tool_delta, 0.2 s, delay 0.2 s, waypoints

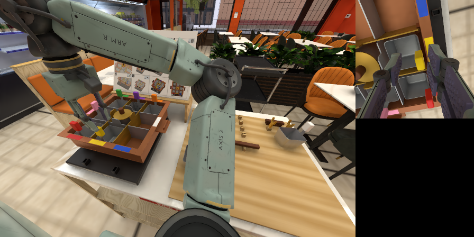R -240 235 269, 0 100 0, -48 0 -88, 36. Base. Camera 1344, 0 65 76, 100 0 0

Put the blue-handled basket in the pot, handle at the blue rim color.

R552471496500500568501 B501501500
